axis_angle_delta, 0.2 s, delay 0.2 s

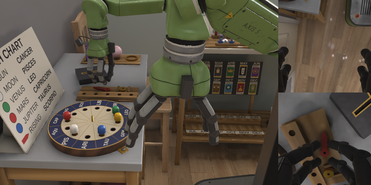R 573 -189 50, 0 0 -100, -48 -88 -1, 13, tips 18 -14 147, 18 14 147, -18 14 147, -18 -14 147. L 453 311 172, 5 -6 -100, -100 2 -6, 126, tips 18 74 147, 18 -74 147, -18 -74 147, -18 74 147. Camera 563 709 474, -12 -87 -47, -99 13 0

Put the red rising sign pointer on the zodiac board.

right position: 0.0 0.0 -1.4; gripper: 1.3; thumb: 0.0 0.0 0.0; index: 0.0 0.0 0.0; middle: 0.0 0.0 0.0; ring: 0.0 0.0 0.0
left position: 0.0 0.0 0.0
